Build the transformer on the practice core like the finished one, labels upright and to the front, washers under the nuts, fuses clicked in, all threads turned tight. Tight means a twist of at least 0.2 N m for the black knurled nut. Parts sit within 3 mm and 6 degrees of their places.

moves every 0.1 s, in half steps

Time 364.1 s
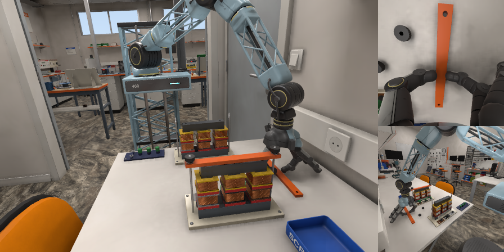C520 R575605404502600500599498510017t500479658i530625657m500519660r470624657e526448462

Rt500501499i500499501m500496499r500499501
Rt500505497i500495505m500490495r500494505
Rt500511494i500493506m500485491r500493506
R500498500i500493506m500483490r500492506
R500484500t500513494i500492506m500481490r500492506
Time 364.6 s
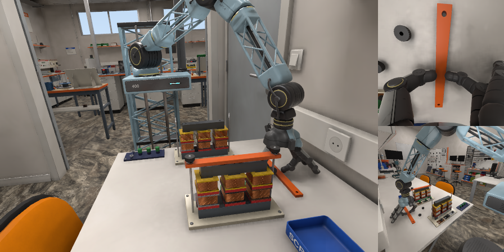C520 R575605404501600500599498510016t500479658i530619662m500518660r470618662e526448462

R494468502500504500500t500513493i500492506r500492506e495474513
R470446513500518500500i500492506r500492505e487446526
R443432530502534499500i500492505m500481489r500492505e477422538
R422420539500552500500i500492505r500492505e468404549
R408416546501564502500i500493504r500492505e467402557
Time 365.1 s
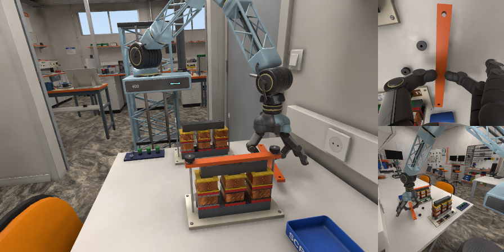C520 R565591409502600500599498487016t500479659i530607670m500518660r470606670e521432470

R402418548501572502500i500492504r500492505e465406565
R399420548501578502500r500492504e466412570
R399420548501580502500i500494503e465418573
R400420549501580502500i500494503e463422577
R399422550502578503500r500497501e460430576
